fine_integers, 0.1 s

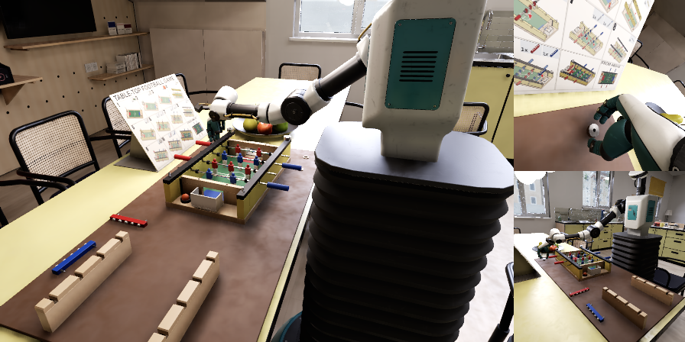R 642 -412 786, -1 0 -100, 71 -71 -1, 34, tips 15 22 124, 24 71 125, 7 71 126, -10 40 66, -21 39 60. Base. Camera 77 759 1286, 28 -85 -45, -95 -31 0
64172,-41180,78648,-28975,-12050,78,3436,1527,2184,12427,2368,7111,12510,673,7131,12577,-974,4013,6621,-2099,3897,5985,0,0,0

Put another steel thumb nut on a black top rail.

64229,-41208,77416,-28993,-12055,51,3471,1553,2136,12424,2367,7124,12512,670,7191,12530,-1057,4020,6579,-2150,3901,5996,-9,14,1
